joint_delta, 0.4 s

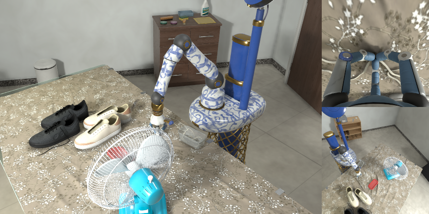R joints 21 34 16 121 -20 28 18, 443 -53 3, -1 0 -100, 99 -13 -1, 4, tips 0 -10 133, 9 6 133, -8 5 133. Torso joints 466. Camera 1307 1118 1154, -50 -67 -55, -80 60 0

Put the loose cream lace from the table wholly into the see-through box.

R528413530525535529477496t500508495i489494492m511494492
